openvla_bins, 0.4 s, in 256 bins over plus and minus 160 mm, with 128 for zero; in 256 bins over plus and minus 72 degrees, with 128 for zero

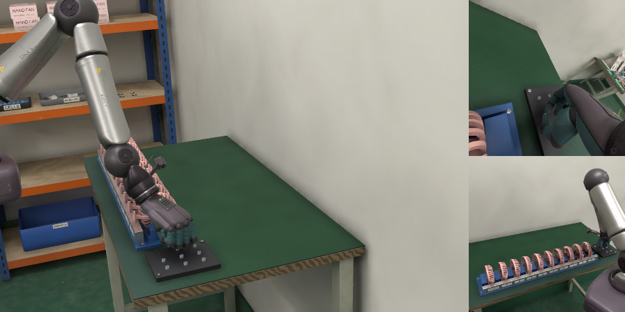R -124 210 1300, 6 94 32, 89 10 -44, 0, tips 18 35 106, 19 52 108, 6 44 69, -10 40 61, -20 38 56. Base. Camera 1408, -5 -94 -32

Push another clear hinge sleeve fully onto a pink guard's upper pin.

119 114 123 128 128 128 0 128 128 128 128 128 128 128 128 128 128 128 128 128 128 128 128 128 128
